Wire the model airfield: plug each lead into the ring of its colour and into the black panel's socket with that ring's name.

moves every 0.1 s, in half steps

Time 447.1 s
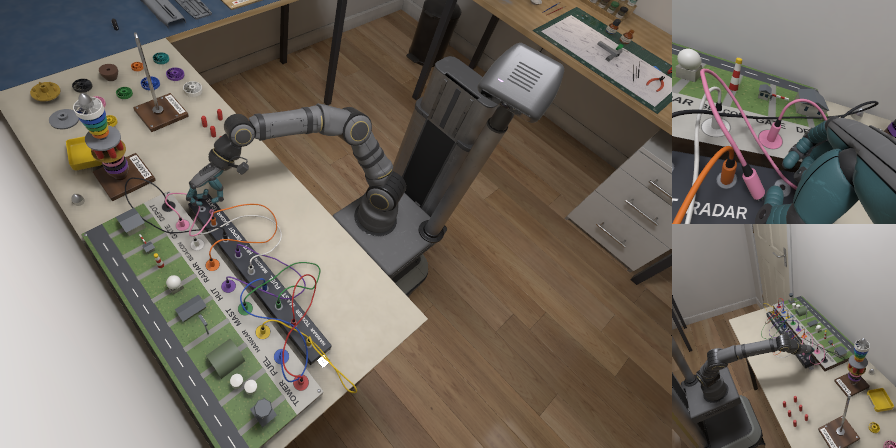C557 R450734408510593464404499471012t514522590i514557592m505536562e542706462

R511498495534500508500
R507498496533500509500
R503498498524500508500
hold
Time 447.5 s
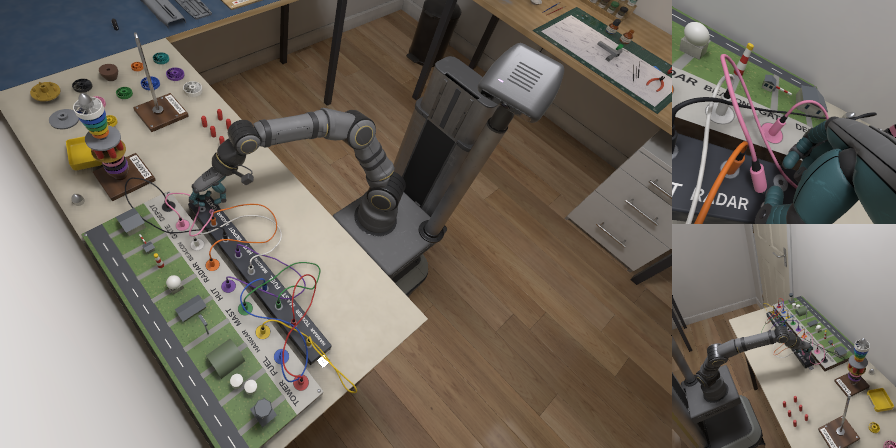C557 R451734408505598483404500471012t514522590i514557592m505536562e543704458

R500500500506502501500
hold
hold
R502506492496494498500
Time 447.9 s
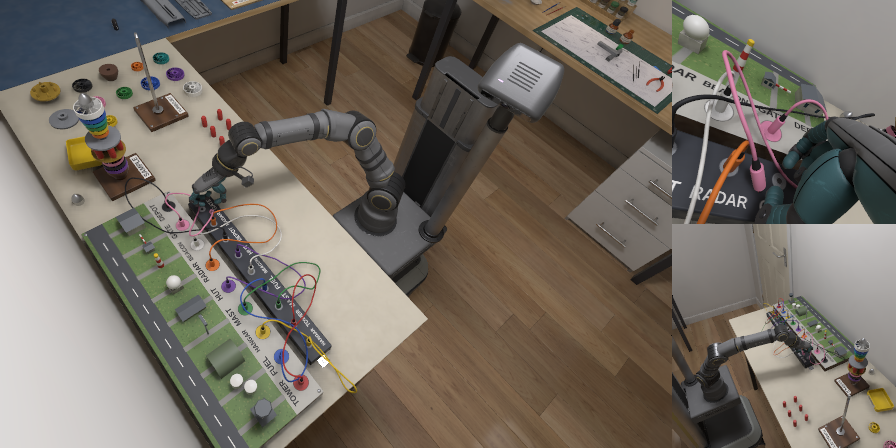C557 R451734408504599485404500472012t514522590i514557592m505536562e543704457

R503512486493488497500
R505516482491484497500
R504516485491486497500i500499500
R504512485493488497500t500501500
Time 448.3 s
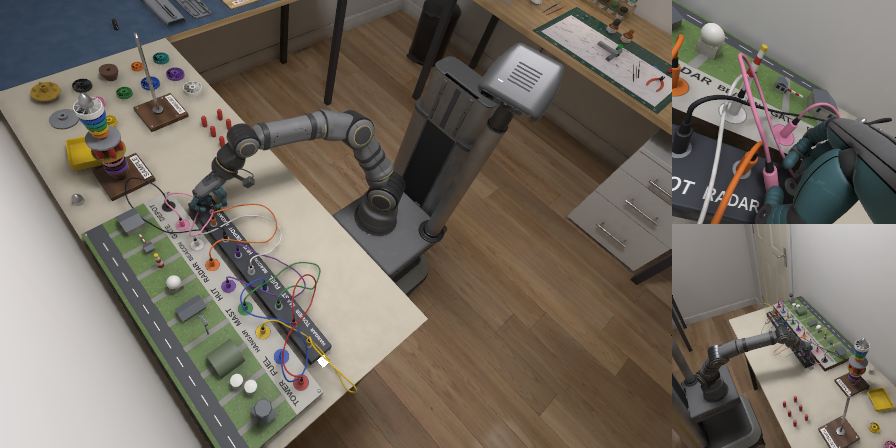C557 R452737405507598481407500464012t514522590i514557592m505536562e542705459

R502510489493490497500t500502500i500498500
R502506492i500498499
R501504494497496499500i500499500
R501502497t500501500i500498500
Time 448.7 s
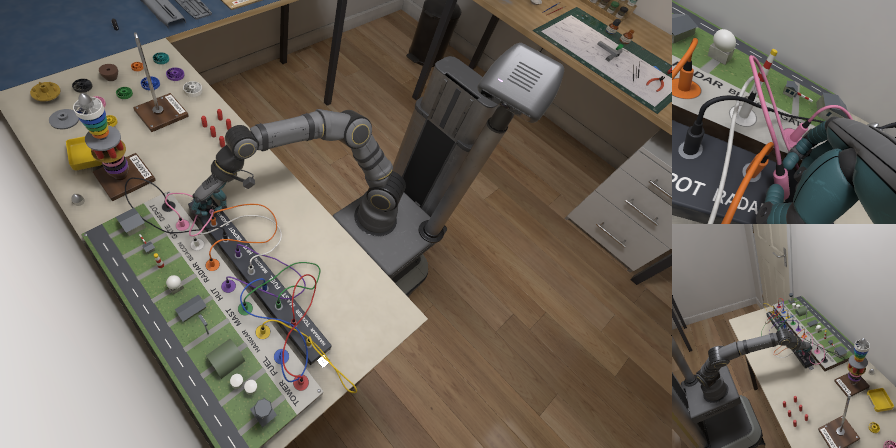C557 R453738403509597479408500460010t515523590i515555591m505536562e541706460

Ri500500501
hold
Rt500502500i500497500
Rt500504500i501494499
hold
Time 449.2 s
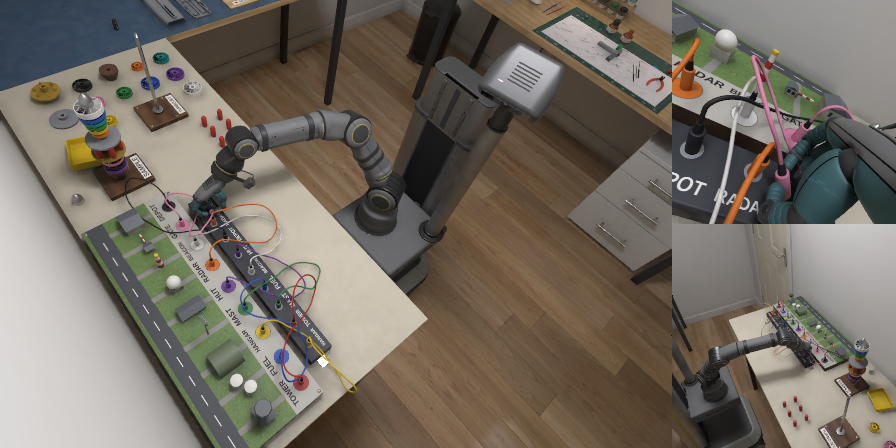C557 R453738403509597479408500460006t515526590i515552592m505536562e541706460

Rt500503500i501495500
Rt500500501
Rt500499499i500499499m500500499
Rt500502498i500497497m500500497
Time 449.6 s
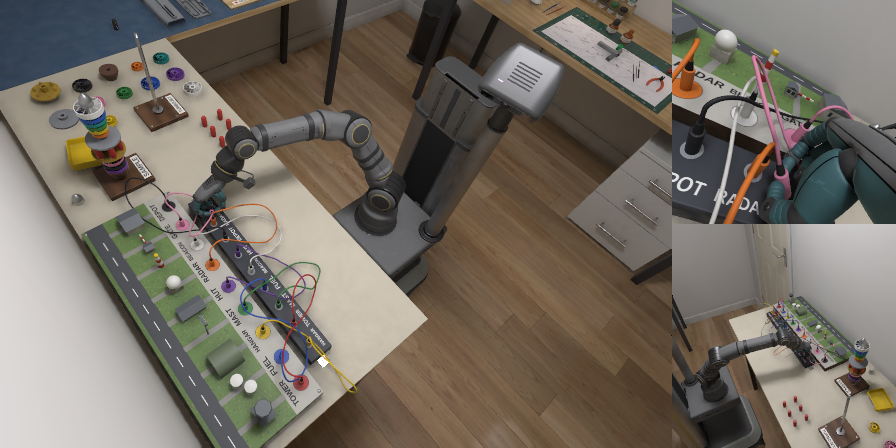C557 R453738403509597479408500460003t515527591i516549592m505536562e541706460

hold
Rt501505498i501496498m500500497
Ri501496499m500500497
hold
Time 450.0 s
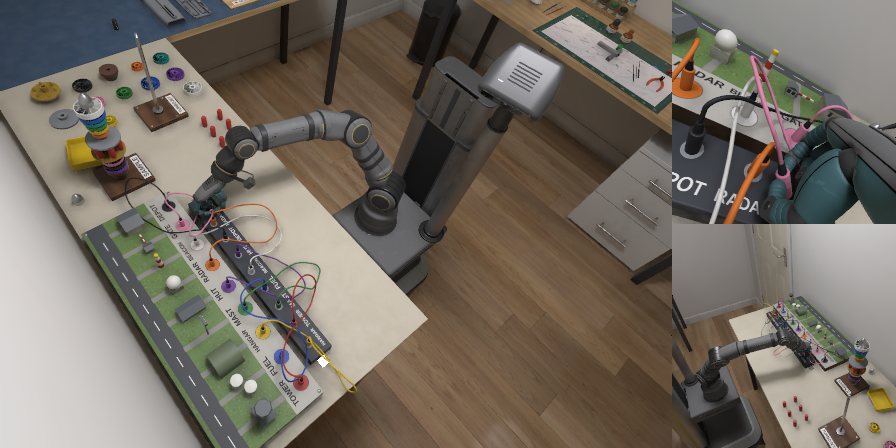C557 R453738403509597479408500460002t515528590i516548591m505537558e541706460

Rm500500497
hold
Rm500500497
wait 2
Rt500502499i500498499
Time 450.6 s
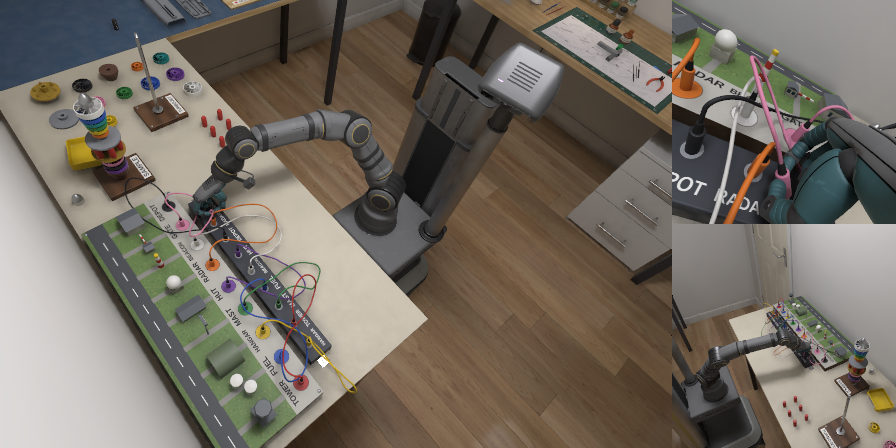C557 R453738403509597479408500460002t515528590i516548591m506537554e541706460

Rt500499500i500499500m500500501
Ri500501500
Rt500498500i500502500
Rt500498500i500503500
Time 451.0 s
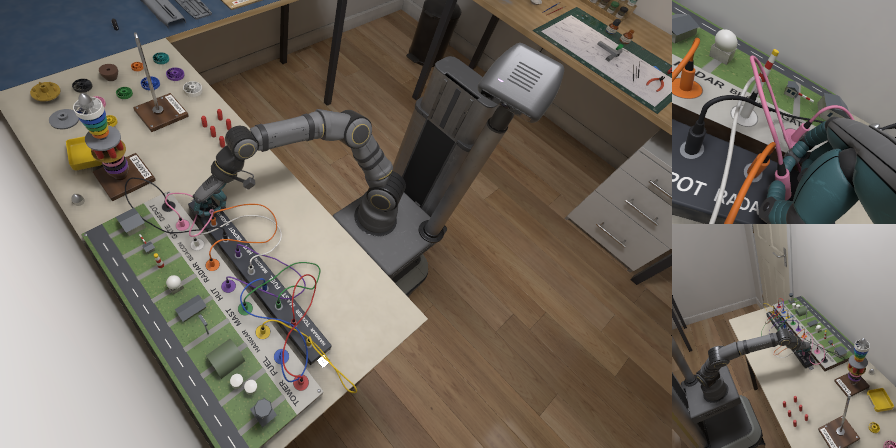C557 R453738403509597479408500460004t515526590i516549591m505537555e541706460

Rt500498500
Ri500503500m500500502
Rt500501500i499503500m500500504
R500498500m500500505
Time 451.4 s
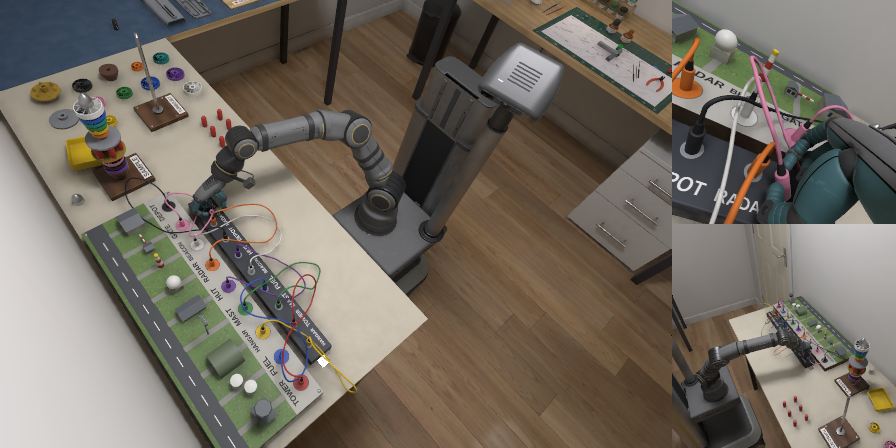C557 R453738403509597479408500460007t515525590i515553591m505536558e541706460

R500496500m500500505
Rt500504500i500495500m500500504
R500496500i500495500
Rt500504501i501495500
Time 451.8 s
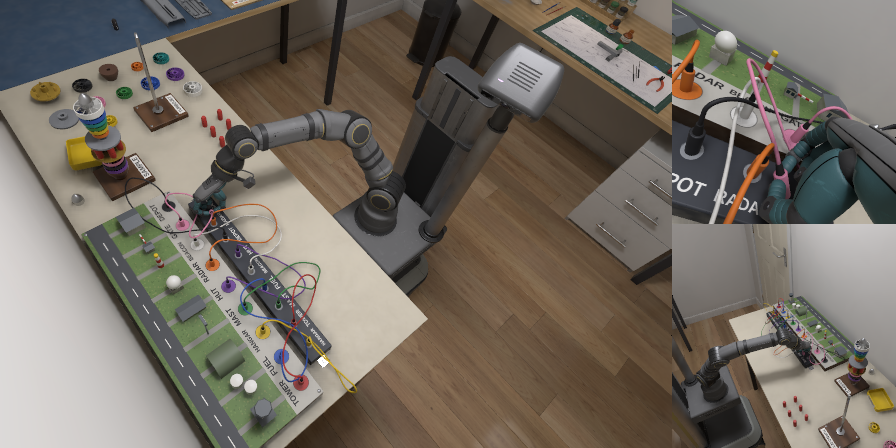C557 R453738403509597479408500460003t515528590i515550592m506536562e541706460

Rt500498501i500499500
Rt500500499i500498498m500500499
Rt500502497i500496497m500500497
Rt500504497i501496497
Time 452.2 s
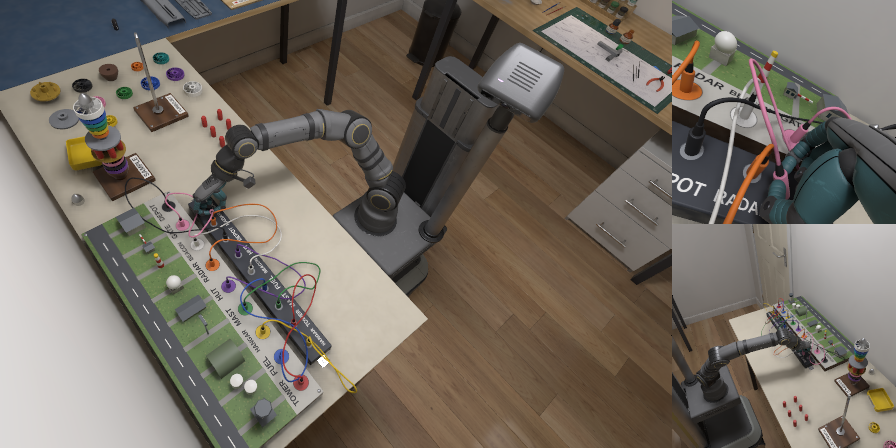C557 R453737403509597479408500460002t515528589i515549591m506536560e541706460

Rt501505498i501495498m500500497
Ri501496499m500500497
hold
Ri500495498m500500497
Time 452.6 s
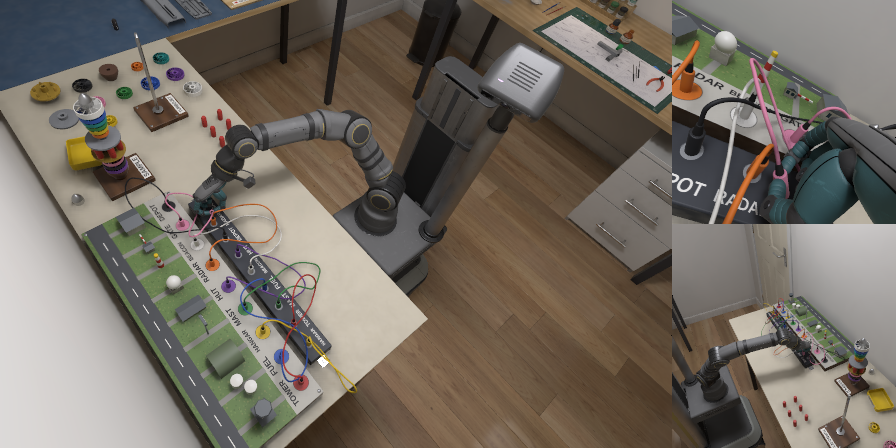C557 R453737403509597479408500460002t515528590i516549591m506536557e541706460

Rt500505498
hold
Ri501495498m500500498
R498498501495500496500t501508497i502493497
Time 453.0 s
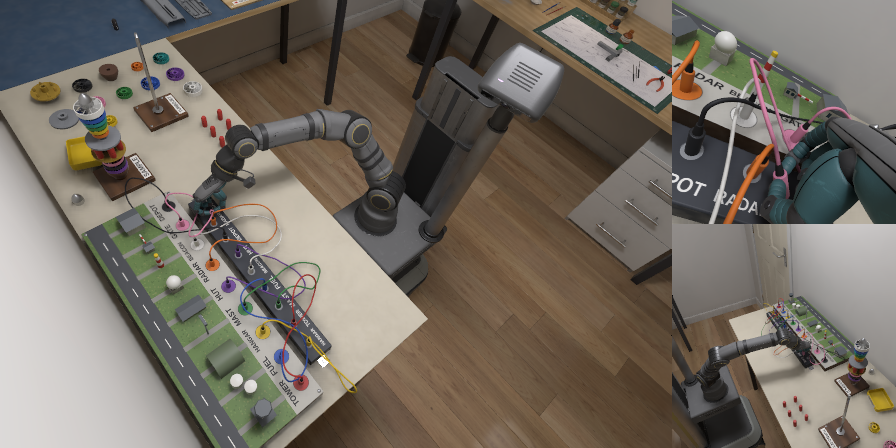C557 R453737403509597479408500460002t515528590i515548591m506536555e541706460

R495494503486502493500i502492496m500501498
R491492508477504491500t501509496
R490490509472504490500m500501499
R486490512472504490500
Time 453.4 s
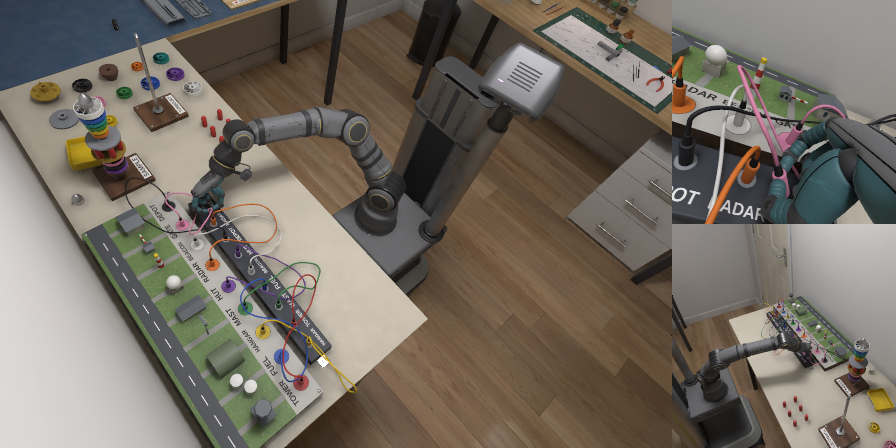C557 R452736404514593466408499462002t515528590i517548592m506538553e540707462

R485492510472504490500
R482494510472504490500
R481496511471504488500
R481496511471504488500
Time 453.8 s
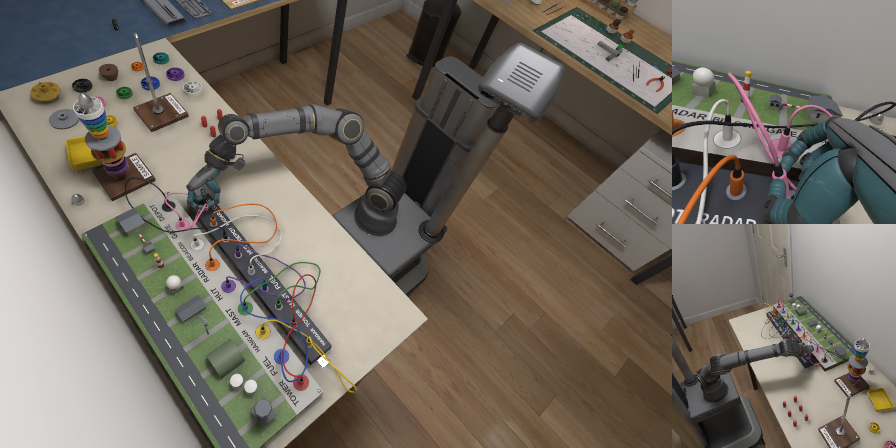C557 R449735405517586452407499464002t515528590i517548592m506538553e537711466

R482500512471504488500
R483500511472504490500
R483500511472504490500
R487500509472504490500
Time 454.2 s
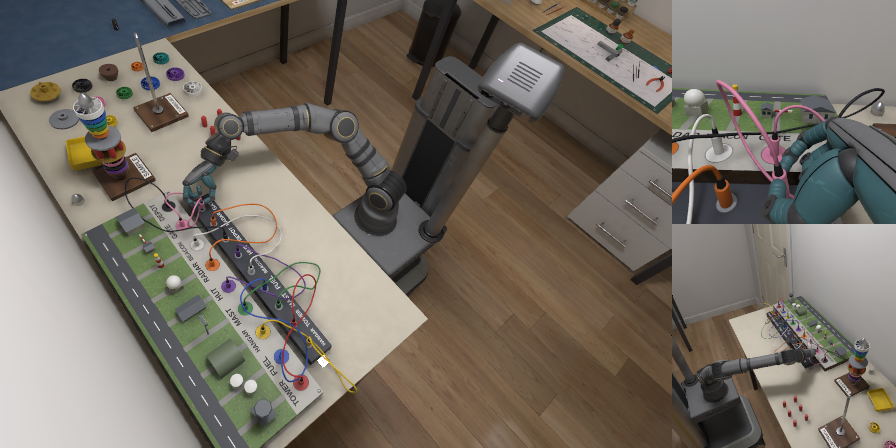C557 R446734407522573435406498467002t515528590i517548592m506538553e534715471

R490500509472504490500
R493500507476504492500
hold
R498498501493502497500
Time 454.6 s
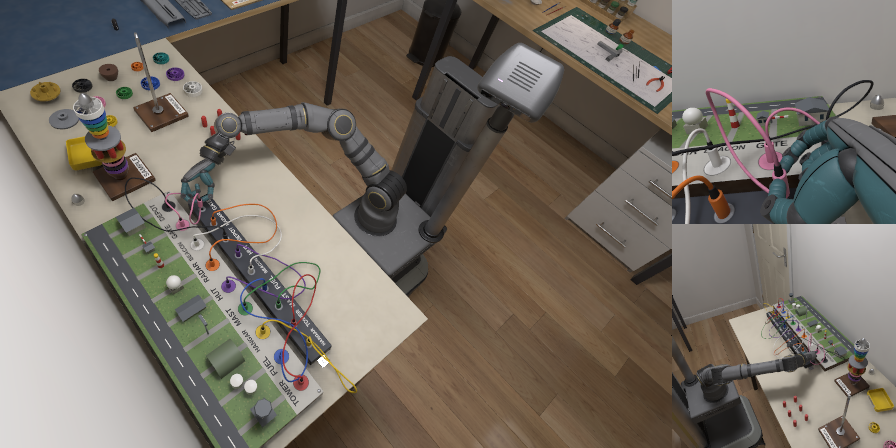C557 R445734408523563426405498469002t515528590i517548592m506538553e533718475

hold
hold
hold
R506498501499500496500
R508498502498500494500
